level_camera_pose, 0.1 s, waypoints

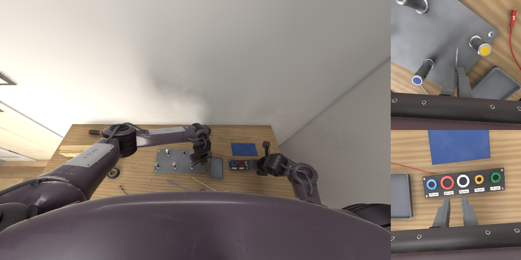R 295 670 210, 0 96 29, 100 1 -3, 19. L 28 746 251, 0 100 -1, 89 1 45, 4. Base. Head 0 57. Camera 784, 0 84 54, 100 0 0
R574668302500596529600501497019 L507686313500600499589501545004 B500500500 E500500

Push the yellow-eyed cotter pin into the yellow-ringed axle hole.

L515678314500600499590501544000 B500501500 E501500
